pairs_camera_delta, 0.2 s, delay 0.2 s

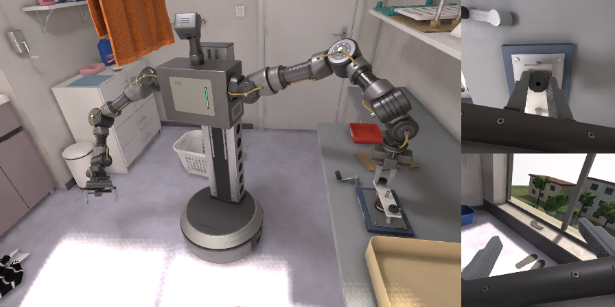R -590 212 1202, 49 52 -70, -81 -4 -59, 110. L 519 89 896, 6 83 56, 90 19 -38, 25. Base. Camera 1514, -7 -83 -56

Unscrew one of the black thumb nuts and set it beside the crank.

R: position x=+0 y=+0 z=+0 | L: position x=+1 y=+0 z=+0 rotation rx=-3.4 ry=-44.0 rz=-29.6 grip=-25 | base forward=+0 left=+0 turn_left=+0.0
